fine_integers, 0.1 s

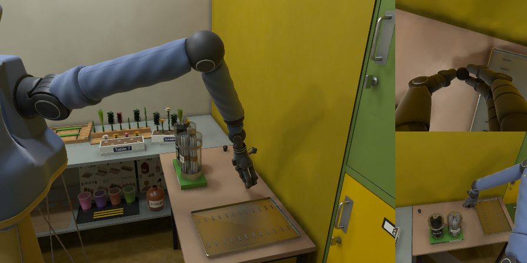R 337 -947 830, 12 -21 -97, -86 -51 0, 18, tips 0 -20 176, 15 21 178, -15 20 177. Base. Camera -865 -853 1603, 91 10 -39, 11 -99 -2
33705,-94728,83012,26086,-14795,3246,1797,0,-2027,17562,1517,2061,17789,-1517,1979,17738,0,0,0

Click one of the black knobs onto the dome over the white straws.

34121,-93417,87647,26387,-14351,3134,328,0,-72,16683,1517,188,17095,-1517,469,17146,12,-8,3
